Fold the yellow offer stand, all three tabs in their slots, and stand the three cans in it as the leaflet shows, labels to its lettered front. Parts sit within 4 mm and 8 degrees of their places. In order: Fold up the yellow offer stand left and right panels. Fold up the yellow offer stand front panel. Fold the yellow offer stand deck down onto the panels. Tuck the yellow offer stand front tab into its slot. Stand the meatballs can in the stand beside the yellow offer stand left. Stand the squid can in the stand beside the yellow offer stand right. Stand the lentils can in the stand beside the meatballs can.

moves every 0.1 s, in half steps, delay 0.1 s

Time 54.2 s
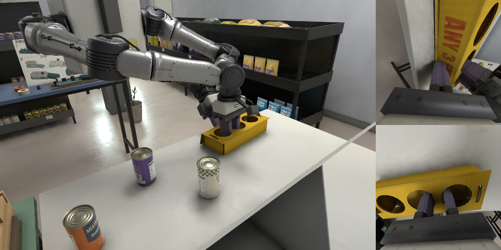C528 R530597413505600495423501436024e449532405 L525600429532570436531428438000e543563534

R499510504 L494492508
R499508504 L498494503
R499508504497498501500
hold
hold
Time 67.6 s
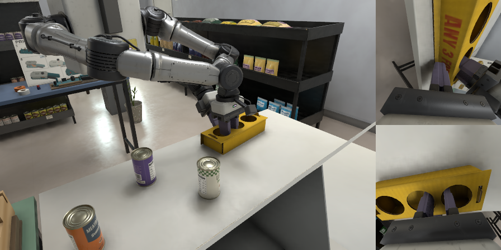C528 R529597415505600493423500437024e448532405 L524599432531570436531428437000e544563535

L496478544501502498540
L505468567502504497540
L516464579506510495540
L537462587512518489540e523434589
L559464587517524485540e522418595
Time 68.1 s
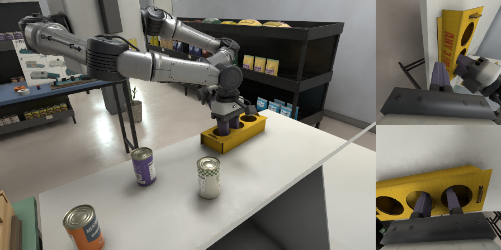C528 R529598415505600493423500436042e448532405 L527591449530571437522430432007e548554552

L570466585519528484540e511418597
R501498498 L571466583519528484540e501422598
R498484499 L570466582519528484535
R498468499 L568468581519526484500
R501454498 L562472572517524485500
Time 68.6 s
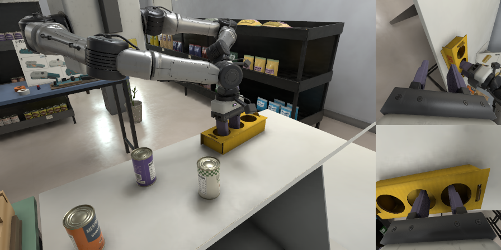C528 R529594415506600493423500437042e448530404 L546582472526577442493442419052e547534578

R499444497500500500534 L551476560514522487500
R484424481497506501500 L540482547511516491500
R467414460496514502500 L529486535508512491500
R445440432492530502500 L516494516
R425476412489546502500 L505498503
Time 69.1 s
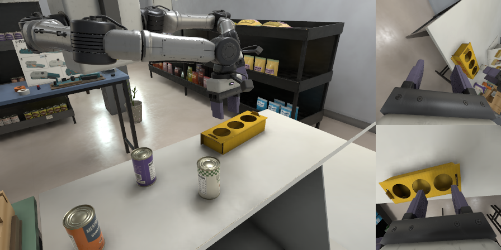C528 R523576407504599489416498446063e441518396 L555577483525580446477451416060e543528589

R415498402489554502500
R413500404487556501500e433478449
R417500406486556503500
R418498404486554503500
R416500403486554503500
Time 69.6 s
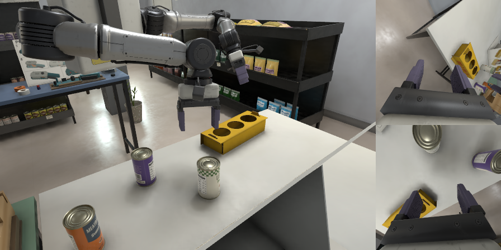C528 R500576381494597477400493495076e423514382 L555577483525580446477451416060e543528589

R415498405486556503500
R414498406486556503500
R417498406487554501500
R417498406486554503500
R414498406486554503500
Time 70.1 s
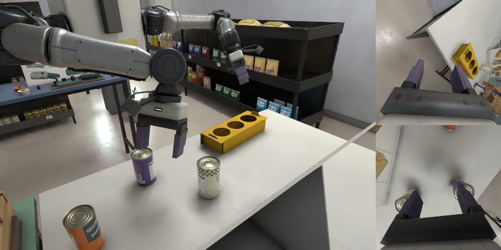C528 R477575355479594472412494547076e407513375 L555577483525580446477451416060e543528589

R416498408486554503500e457494488
R419500410487552501500
R428502418490540500500
R437506430494526501500
R452506447496512502500
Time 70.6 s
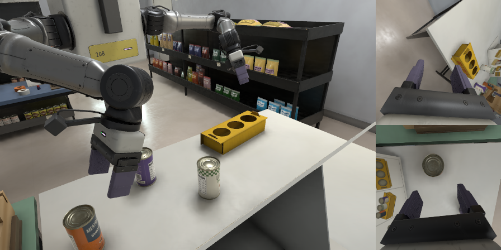C528 R456576332467591474438500578076e397514372 L555577483525580446477451416060e543528589

R466506462
R482504480
R495502494500500500500
hold
hold
hold
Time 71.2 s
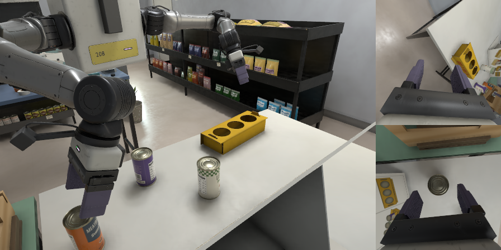C528 R451576327466591474439500579076e395514372 L555577483525580446477451416060e543528589

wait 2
R495514494500500500496
R486530488
R480544486
R480544486500500500493
R485540487
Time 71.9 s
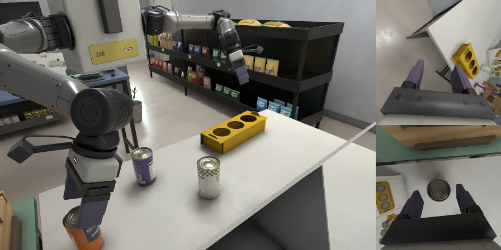C528 R448583325466591474439500579068e394519371 L555577483525580446477451416060e543528589

R488530489
R495518494
hold
hold
R500500500499500497460
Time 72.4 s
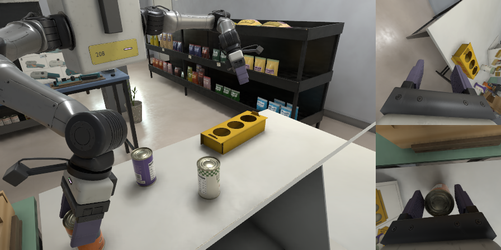C528 R446589323466591474439500579066e393521371 L555577483525580446477451416060e543528589

R500500500498500499460
R500498500500500500460
hold
R500500500500500500460
R500500500500500500460
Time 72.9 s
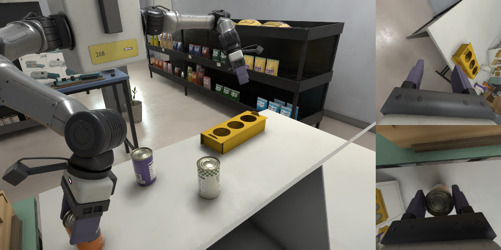C528 R446589323467591474439500579053e393521371 L555577483525580446477451416060e543528589

R500500500500500500490
R500500500500500500490
R500500500500500500490
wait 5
R500476500500496500500
R500446500500492500500
R501414498500488500500
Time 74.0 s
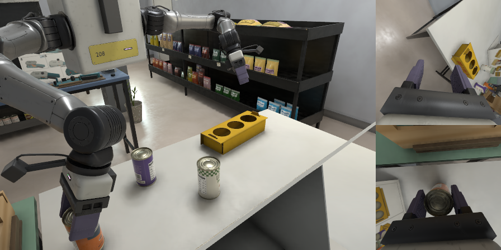C528 R446583323468591473436500577053e391518371 L555577484525580446477451416060e543528589

R503398499500484500500
R520398516500476500500e486442503
R539414539499466502500
R563450563496458502500
R578482581496454502500
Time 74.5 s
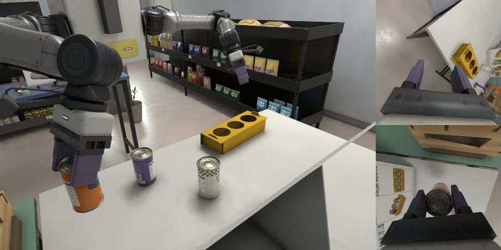C528 R454561331476590464418501557053e389505372 L555577483525580446477451416060e543528589

R587500589497452501500
R588500590497450501500
R587500589496450502500e550488512
R587498589496450499500e553486515
R588498590497450501500e556490517
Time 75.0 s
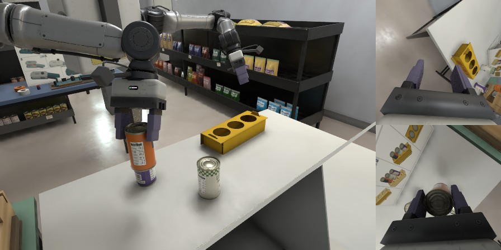C528 R477561355494588453401501515053e400503375 L555577483525580446477451416060e543528589

R588498590497450501500e561494520
R590500591496450499500e562496523
R587498592496450499500e562498526
R589498593496446499500e561500528
R589500593497444498500e558502528 L500500500
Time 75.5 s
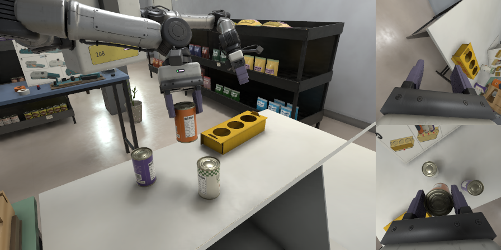C528 R502561380517586452406500467053e417502381 L555577483525580446477451416060e543528589

R589500593498444496500e557506530
R586498594498444496500e558508533
R588498595498444496500e554506535
R588498595498444496500e556508539
R588498595498444496500e556514541
